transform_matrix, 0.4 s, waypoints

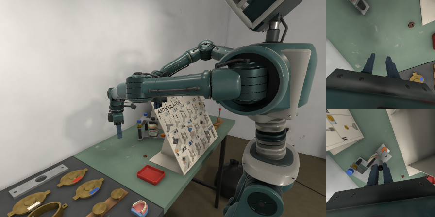R 536 -48 158, -1 -2 -100, -97 23 1, 13. L 612 180 100, -1 0 -100, -79 61 1, 32. Base. Camera -37 729 510, 54 -78 -32, -82 -57 -1
right matrix: -0.235 -0.972 -0.009 0.536 -0.972 0.235 -0.016 -0.048 0.017 0.005 -1.000 0.158; gripper: 0.013
left matrix: -0.610 -0.792 -0.006 0.612 -0.792 0.610 0.002 0.180 0.002 0.006 -1.000 0.100; gripper: 0.032
base: 0.000 0.000 0.000

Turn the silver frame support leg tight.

right matrix: -0.226 -0.974 -0.009 0.537 -0.974 0.226 -0.016 -0.048 0.018 0.005 -1.000 0.158; gripper: 0.028
left matrix: -0.610 -0.792 -0.006 0.613 -0.792 0.610 0.002 0.181 0.002 0.006 -1.000 0.100
